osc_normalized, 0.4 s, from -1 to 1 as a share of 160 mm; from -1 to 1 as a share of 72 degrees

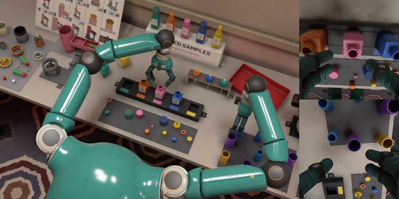R 456 -383 179, -1 1 -100, -100 6 1, 47, tips 0 -33 145, 12 31 147, -12 31 147. L 555 -19 128, -17 0 -99, -4 -100 1, 46, tips 0 33 146, 12 -31 147, -12 -31 147. Base. Camera -411 -304 1520, 52 18 -84, 35 -94 2

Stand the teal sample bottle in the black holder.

[0.000, 0.000, 0.000, 0.000, 0.000, 0.000, 0.24, 0.000, 0.000, 0.000, 0.000, 0.000, 0.000, 0.000, 0.000, 0.000, 0.076, 0.534, 0.130, 0.005, -0.037, 0.244, 0.25, 0.000, 0.000, 0.000, 0.000, 0.000, 0.000, 0.000, 0.000, 0.000, 0.000, 0.000, 0.000]
